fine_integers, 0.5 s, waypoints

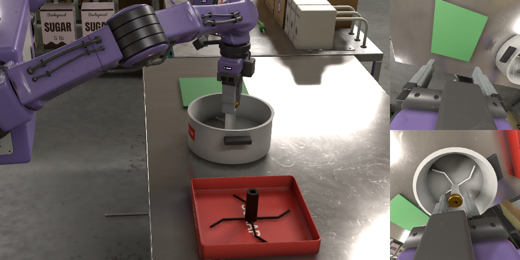R 572 2 1003, 0 0 -100, -48 -88 0, 41. L 547 295 1066, 0 0 -100, 0 -100 0, 94. Base. Camera 258 -1228 1616, 16 86 -48, 98 -17 2
57225,186,100264,-30397,7841,-8,4112,54732,29482,106627,-31410,2,-2,9398,0,0,0

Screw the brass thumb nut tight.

57217,210,100264,-27426,15293,-6,112,54726,29496,106617,-31418,-1,4,9398,-21,1,2
